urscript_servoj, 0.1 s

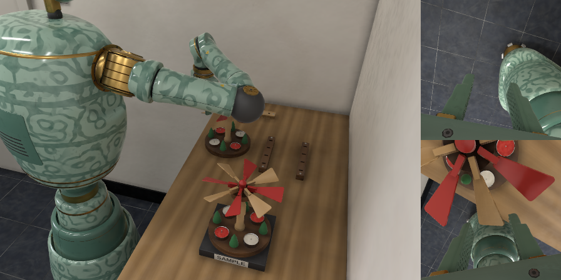R joints 65 68 -58 134 -140 123 49, 350 -284 988, 1 0 -100, -49 -87 -1, 46. L joints 58 -24 122 141 111 114 -145, 125 379 799, 0 0 -100, 33 -95 0, 44. Torso joints 335. Base. Camera -535 -897 1631, 67 45 -59, 55 -83 0
servoj([1.1328, 1.1913, -1.0121, 2.3415, -2.4385, 2.1404, 0.8502]) # right
rq_move(148) # right
servoj([1.0091, -0.4193, 2.1258, 2.4632, 1.9366, 1.9913, -2.5308]) # left
rq_move(154) # left
set_torso([0.335])
set_base([0.000, 0.000, 0.0000])

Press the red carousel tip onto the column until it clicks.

servoj([1.2195, 1.2194, -0.9727, 2.3789, -2.3742, 2.2346, 0.8197]) # right
set_base([0.000, 0.000, -0.0005])
